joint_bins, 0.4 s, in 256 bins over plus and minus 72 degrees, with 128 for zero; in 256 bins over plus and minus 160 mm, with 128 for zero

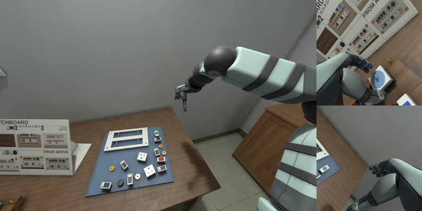R joints 153 40 57 99 71 -17 -33, 511 -232 1127, 0 0 -100, 100 0 0, 81, tips 13 -10 103, 18 89 104, 3 90 105, -11 90 102. L joints 107 100 82 85 64 -8 -107, 385 585 876, -2 0 -100, -100 6 2, 54, tips 13 -6 105, 19 -72 105, 5 -73 105, -8 -34 56. Torso joints 663. Base. Camera 138 -21 1413, 78 -21 -59, -26 -97 0

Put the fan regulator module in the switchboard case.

128 128 128 128 128 128 128 255 128 128 128 128 128 128 128 128 128 128 128 128 126 130 125 129 130 130 126 172 128 128 128 128 128 128 128 128 128 128 128 128 128 128 128 128
